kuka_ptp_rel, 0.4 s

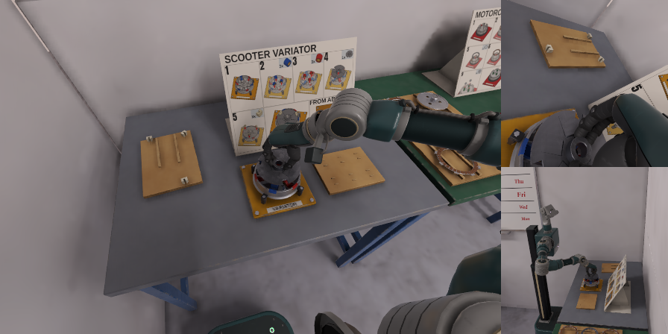R joints 91 76 -101 124 81 -44 6, 454 -185 109, 1 2 -100, 72 69 2, 24, tips 14 28 124, 24 67 125, 6 67 125, -10 43 56, -22 42 51. Torso joints 669. Base. Camera 125 -23 563, 59 -15 -80, -25 -97 0

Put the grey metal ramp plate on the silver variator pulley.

PTP_REL {A1 -2.40, A2 -0.22, A3 -0.99, A4 -0.30, A5 -3.10, A6 2.39, A7 1.32}
GRIP(8.1)
